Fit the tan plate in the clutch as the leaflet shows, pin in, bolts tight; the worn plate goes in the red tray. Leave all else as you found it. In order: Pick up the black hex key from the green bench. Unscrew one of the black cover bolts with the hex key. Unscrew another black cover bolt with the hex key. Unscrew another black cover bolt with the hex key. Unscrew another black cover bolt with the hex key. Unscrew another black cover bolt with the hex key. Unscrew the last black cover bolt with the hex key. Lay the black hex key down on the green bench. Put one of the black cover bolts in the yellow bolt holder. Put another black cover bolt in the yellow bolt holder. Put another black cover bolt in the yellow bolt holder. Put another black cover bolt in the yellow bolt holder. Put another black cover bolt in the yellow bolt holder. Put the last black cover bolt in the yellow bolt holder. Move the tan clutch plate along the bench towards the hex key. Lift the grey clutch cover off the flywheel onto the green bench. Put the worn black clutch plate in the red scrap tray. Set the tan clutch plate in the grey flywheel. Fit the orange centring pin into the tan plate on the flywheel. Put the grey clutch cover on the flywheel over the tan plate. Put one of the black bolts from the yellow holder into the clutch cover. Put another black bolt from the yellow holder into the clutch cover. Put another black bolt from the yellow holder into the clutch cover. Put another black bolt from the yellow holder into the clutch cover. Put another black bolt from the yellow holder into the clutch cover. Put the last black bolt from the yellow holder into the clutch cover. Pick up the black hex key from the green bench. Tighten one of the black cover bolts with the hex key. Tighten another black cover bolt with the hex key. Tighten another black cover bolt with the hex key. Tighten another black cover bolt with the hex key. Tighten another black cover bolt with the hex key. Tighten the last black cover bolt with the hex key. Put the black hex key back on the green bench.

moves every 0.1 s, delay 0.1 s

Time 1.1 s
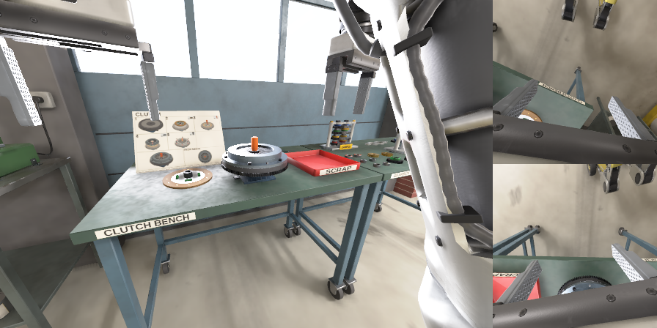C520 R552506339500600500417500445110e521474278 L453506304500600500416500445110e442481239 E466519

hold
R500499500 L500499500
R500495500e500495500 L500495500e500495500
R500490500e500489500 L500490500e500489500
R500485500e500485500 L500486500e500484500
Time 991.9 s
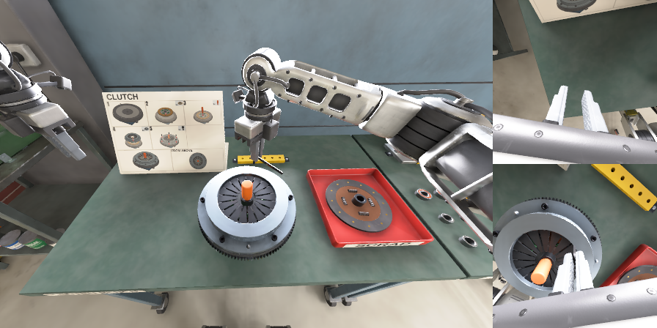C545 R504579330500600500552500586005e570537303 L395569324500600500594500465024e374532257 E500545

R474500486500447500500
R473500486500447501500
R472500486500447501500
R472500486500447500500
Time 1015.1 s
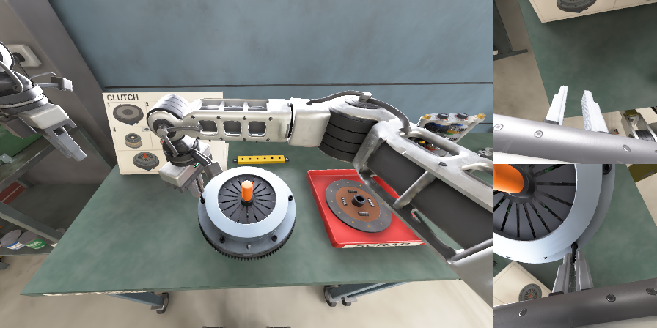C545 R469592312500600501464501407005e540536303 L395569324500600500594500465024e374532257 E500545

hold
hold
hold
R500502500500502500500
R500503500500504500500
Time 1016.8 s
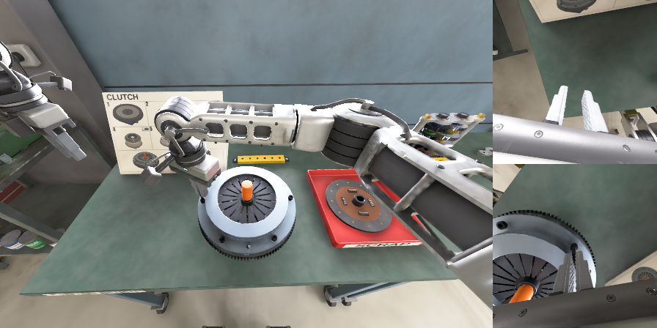C545 R471593312500600500424500565005e543540303 L395569324500600500594500465024e374532257 E500545

R501500497500558500500
R501500497500558500500
R500500497500558500500
R499500497500558500500
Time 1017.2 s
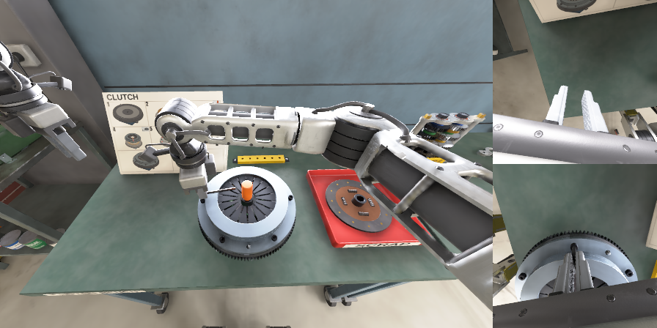C545 R472593311500600500490500599005e543541303 L395569324500600500594500465024e374532257 E500545

R498500497500558500500e498510498
R498500498500558500500
R497500498500558501500
R497500499500558501500
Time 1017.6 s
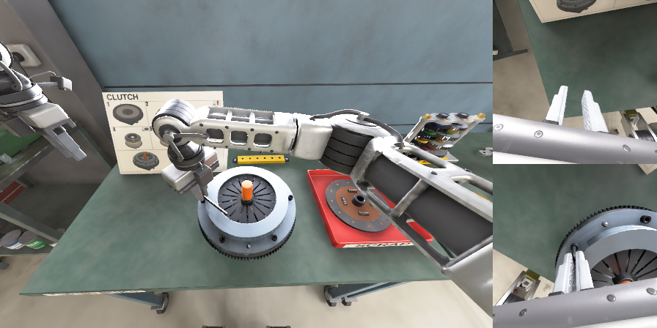C545 R471593310501600500570499571005e542544302 L395569324500600500594500465024e374532257 E500545

R497500500500558500500
R497500500500558500500
R497500501500558500500
R497500502500558500500
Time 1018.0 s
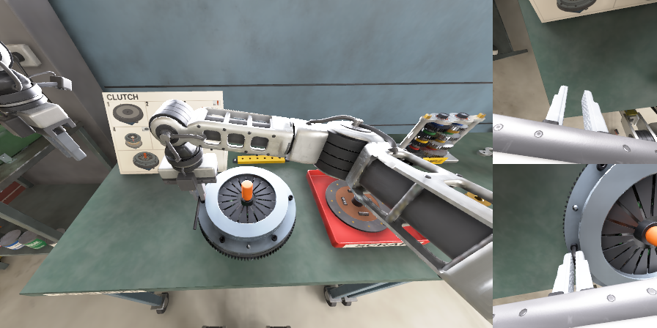C545 R470593310500600500598500481005e540547301 L395569324500600500594500465024e374532257 E500545

R497500502500558500500e497499500
R498499502500549500500
R499497502500525500500
R500495501
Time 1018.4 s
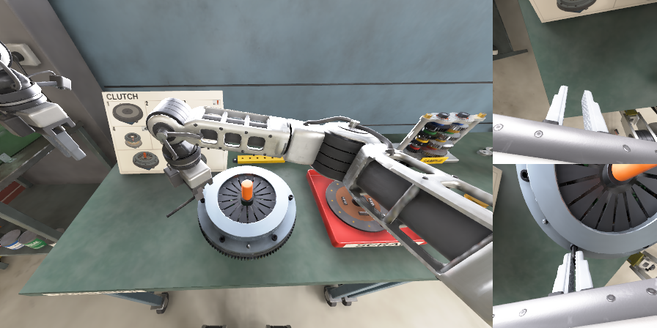C545 R469592310500600499558499419005e539546301 L395569324500600500594500465024e374532257 E500545

R500494500501498500500
R501496499500482500500
R502498498500460500500
R503500498500446500500
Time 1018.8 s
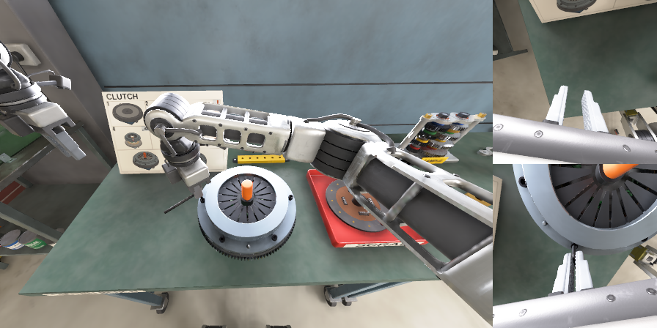C545 R469590310500600500572500431005e540545302 L395569324500600500594500465024e374532257 E500545

R503500498500442500500
R503501499500442500500
R503500500500442500500
R503500501500442500500
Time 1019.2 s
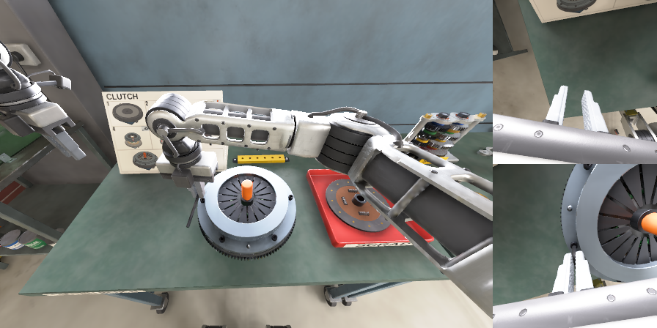C545 R470590310500600500599500510005e542542303 L395569324500600500594500465024e374532257 E500545

R503500501500442500500
R502501502500442500500
R502501503500442500500
R502500503500442500500
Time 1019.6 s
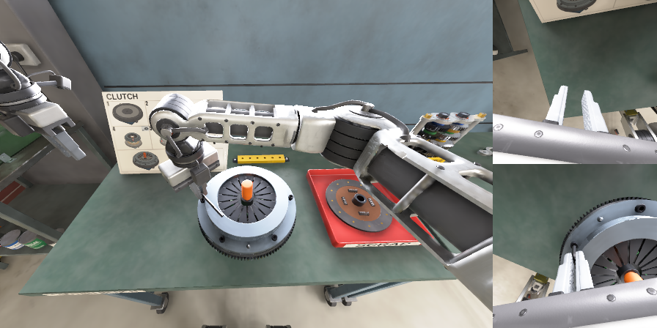C545 R471591310501600500556499583005e543539303 L395569324500600500594500465024e374532257 E500545

R501500503500441500500
R500500503500441500500
R499500503500442500500
R499500503500442500500
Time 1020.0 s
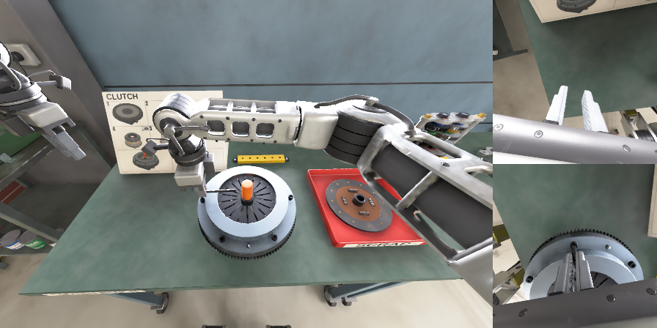C545 R472591312500600501471499596005e543537303 L395569324500600500594500465024e374532257 E500545

R498500502500441500500
R498500502500441500500
R497501502500442500500
R497501501500442500500
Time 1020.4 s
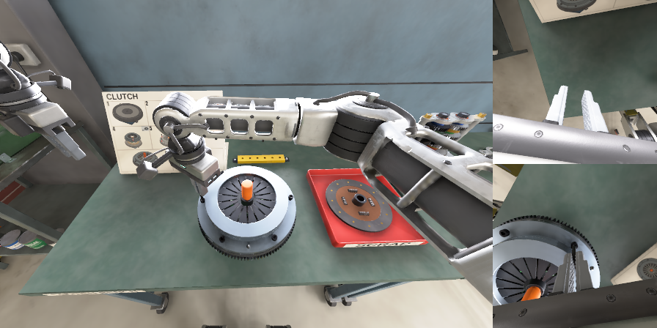C545 R471591313500600500412500548005e543536303 L395569324500600500594500465024e374532257 E500545

R497500500500441500500
R497500499500441500500
R497500499500442500500
R497500498500442500500
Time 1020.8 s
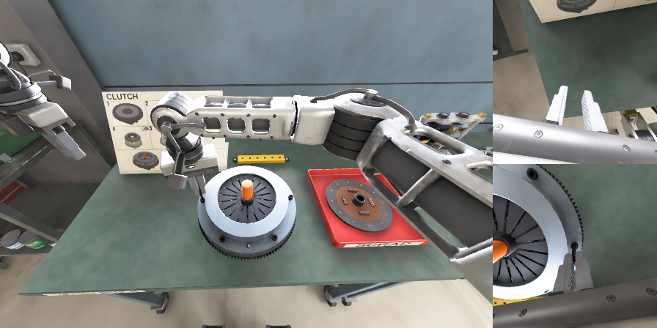C545 R470591313500600500412500453005e541535303 L395569324500600500594500465024e374532257 E500545

R498500498500442500500
R499500498501456500500
R499500499501480500500
hold
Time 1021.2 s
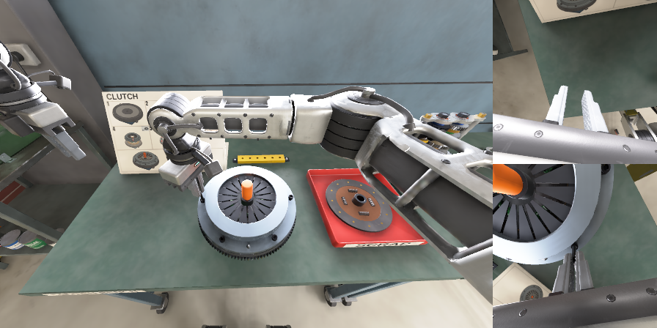C545 R469591312500600500462500408005e540535303 L395569324500600500594500465024e374532257 E500545

hold
hold
R500501500500501500500
R500502501499503500500
R500503501499505500500
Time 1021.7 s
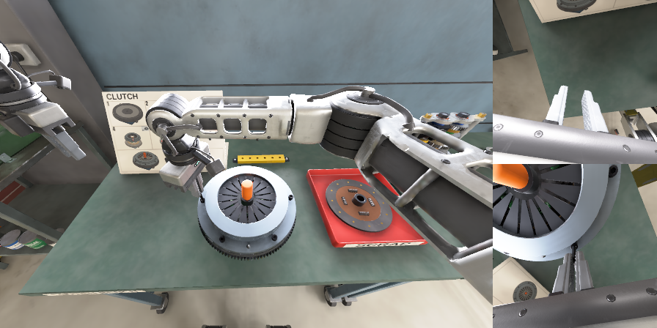C545 R469591312500600500464500407005e540535303 L395569324500600500594500465024e374532257 E500545

R500503500500506500500
R501503501501519500500
R502501502500540500500
R503501502500553500500e503506500
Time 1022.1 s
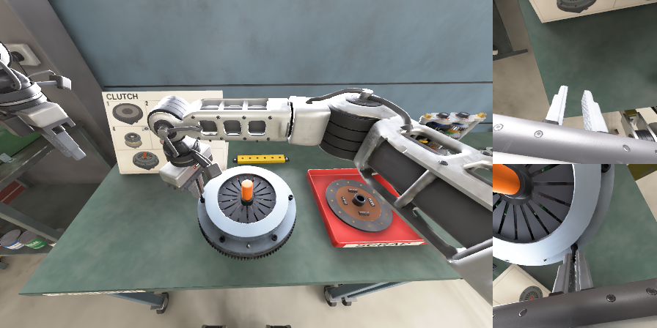C545 R469592312500600500443500418005e540535303 L395569324500600500594500465024e374532257 E500545

R503501502500557500500
R503501501500558500500
R503501500500558500500
R503501500500558500500
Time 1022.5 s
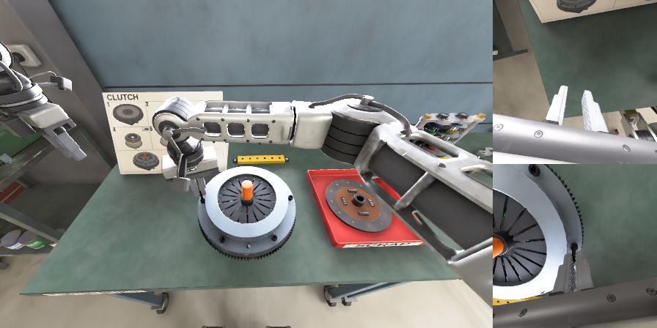C545 R470593313499600500401499489005e542538303 L395569324500600500594500465024e374532257 E500545

R503501499499558500500
R503501498499558500500
R502500498500558500500
R502500497500558500500
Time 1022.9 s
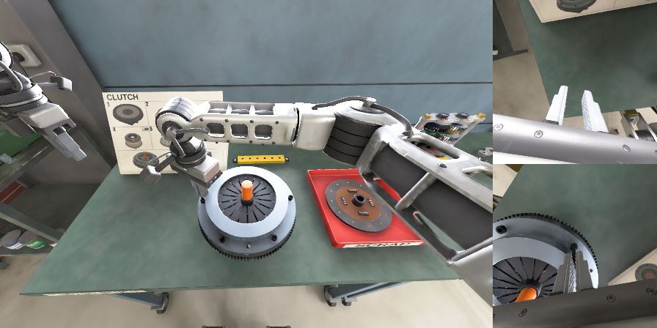C545 R471593312500600500428500570005e543539303 L395569324500600500594500465024e374532257 E500545

R501500497500558500500
R500500497499558500500e500508499
R500500497499558500500
R499500497500558500500
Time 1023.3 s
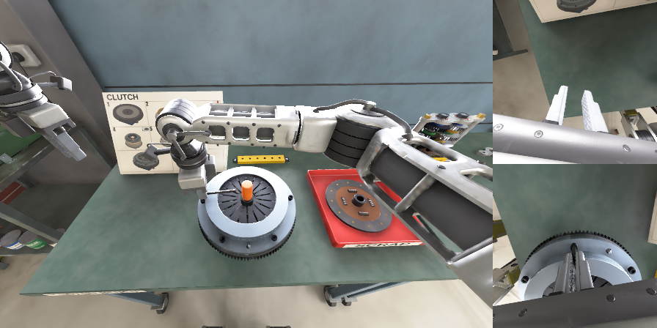C545 R472593311500600500508500600005e543541303 L395569324500600500594500465024e374532257 E500545

R498500497500558500500
R498500498500558500500
R497500499500558500500
R497500499500558500500
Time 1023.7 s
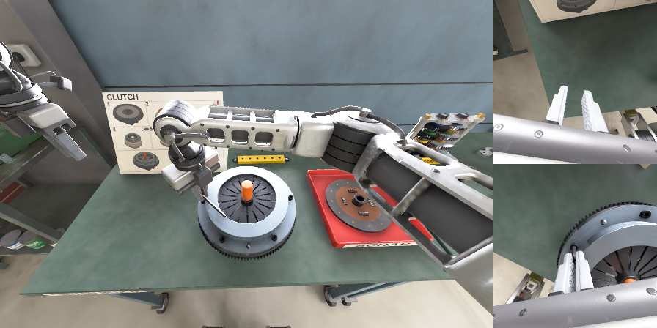C545 R471593310500600500581500558005e542543302 L395569324500600500594500465024e374532257 E500545

R497500500500558500500
R497500501500558500500
R497500501500558500500
R497500502500558500500e496508498
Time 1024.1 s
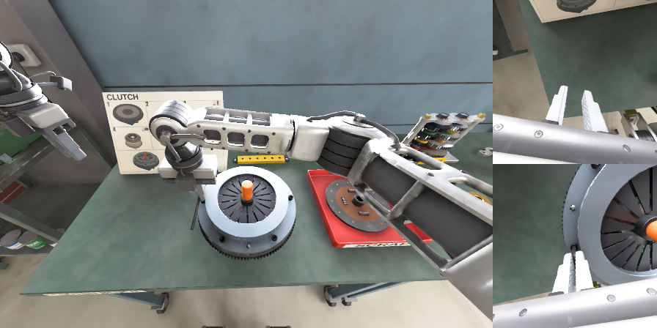C545 R470593310500600500597500475005e541545302 L395569324500600500594500465024e374532257 E500545

R498500503500557500500
R498499502500542500500
R500496501
R500494501
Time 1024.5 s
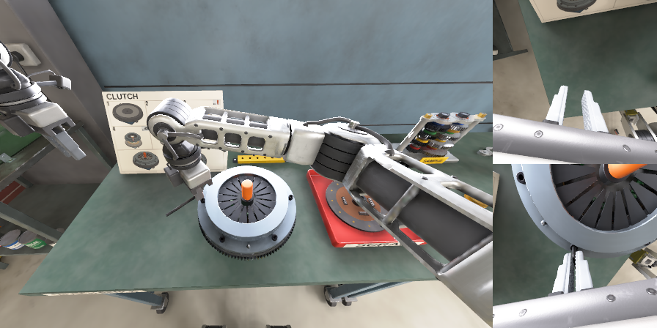C545 R469592310500600499558499418005e539547301 L395569324500600500594500465024e374532257 E500545

R500494500501495500500
R501497499500476500500
R502499498500455500500
R503500498500444500500
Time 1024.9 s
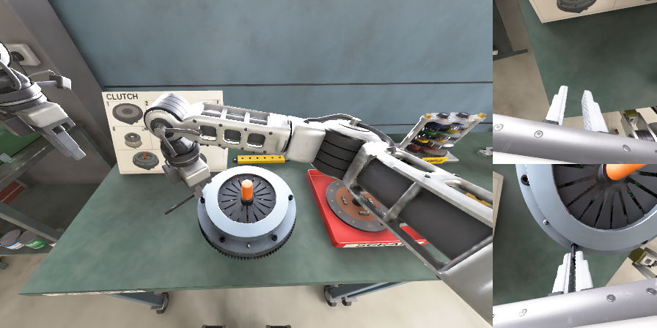C545 R469590310500600500570500428005e540545302 L395569324500600500594500465024e374532257 E500545

R503501498500442500500
R503501500500442500500
R503500500500442500500
R503500501500442500500
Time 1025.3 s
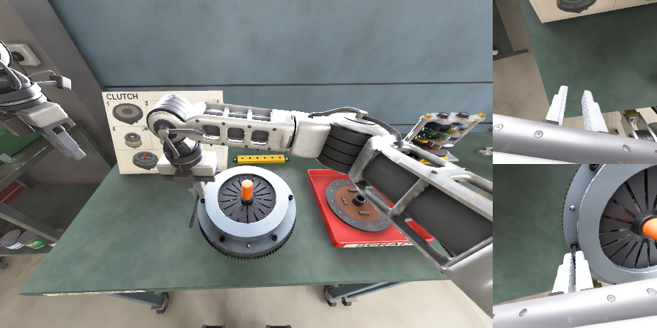C545 R470591310500600500599499517005e542542303 L395569324500600500594500465024e374532257 E500545

R503500501500441500500
R502500502500441500500e503500500
R502500503500442500500
R501501503500442500500
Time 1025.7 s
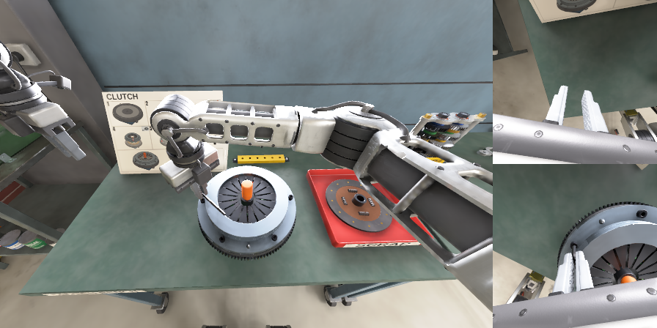C545 R471591310500600500549500587005e543541303 L395569324500600500594500465024e374532257 E500545

R501501503500442500500
R500500503500441500500
R499500503500441500500
R498500502500442500500
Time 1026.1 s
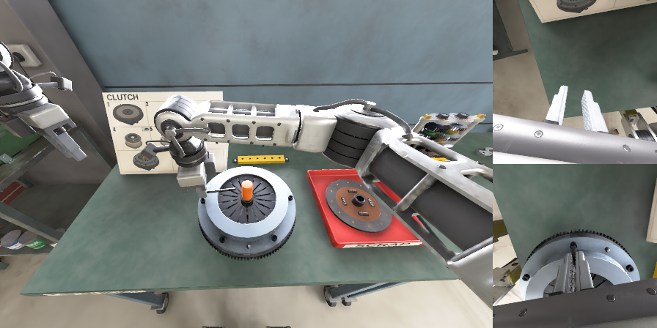C545 R472592312500600500464500593005e543539303 L395569324500600500594500465024e374532257 E500545

R498500502500442500500
R498500502500441500500
R497500501500441500500
R497500501500442500500
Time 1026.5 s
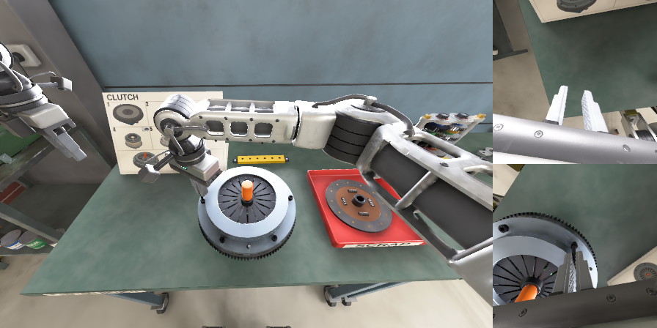C545 R471592313500600500405500531005e542537303 L395569324500600500594500465024e374532257 E500545

R497501500500442500500
R497500499500441500500
R497500499500441500500
R497500498500442500500
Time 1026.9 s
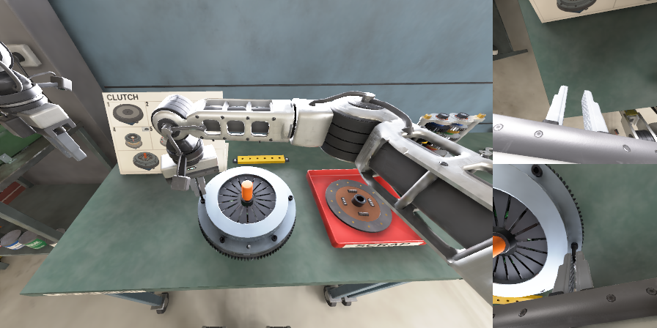C545 R469592313500600500415500447005e541536303 L395569324500600500594500465024e374532257 E500545

R498500497500445500500
R499500498500464500500
R500500500500486500500
hold
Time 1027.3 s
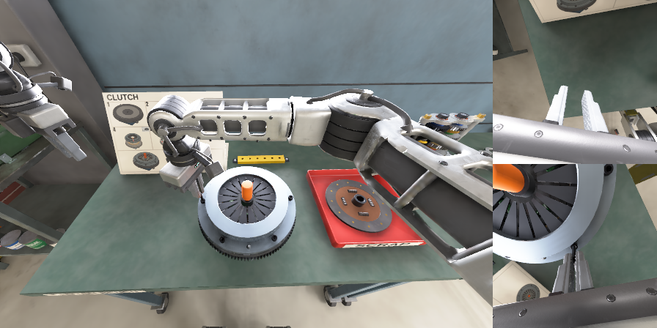C545 R469592312500600500463500407005e540535303 L395569324500600500594500465024e374532257 E500545

hold
R500500500
R500502500500501500500
R500503500500503500500
R500503500500505500500
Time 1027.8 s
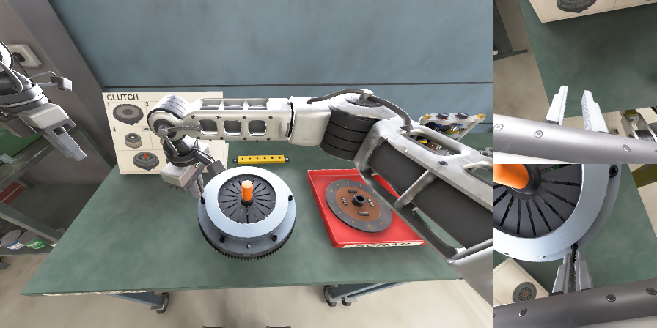C545 R469592312500600500465500407005e540536303 L395569324500600500594500465024e374532257 E500545

R500504500500508500500
R500504501500524500500e500506500
R500500500500498500500 Le500500500
hold
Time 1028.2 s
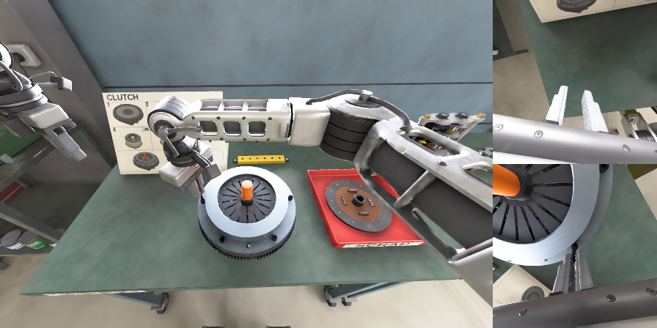C545 R469592312500600500448500415005e540536303 L395569324500600500594500465024e374532257 E500545

hold
hold
hold
hold
R500497500
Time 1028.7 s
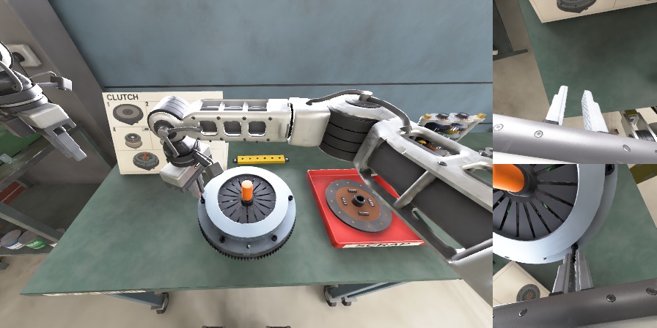C545 R469592312500600500460500408005e540536303 L395569324500600500594500465024e374532257 E500545

R499495500500499500500
R499498500500496500500
R499502500500494500500
hold
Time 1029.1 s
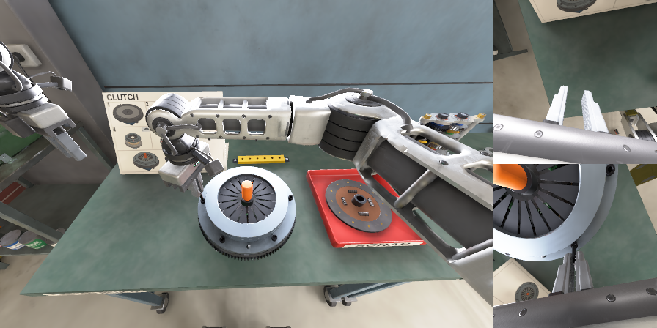C545 R468592312500600500465500406005e540535303 L395569324500600500594500465024e374532257 E500545

hold
hold
R501501499
R501502499
R501502500500506501500
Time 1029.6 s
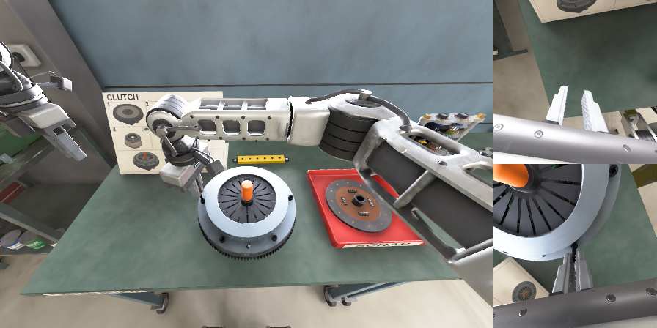C545 R469592312500600500466500406005e540536303 L395569324500600500594500465024e374532257 E500545

R501502501500512501500
R501501501500515500500
R500501500500515499500
R500501500500515499500
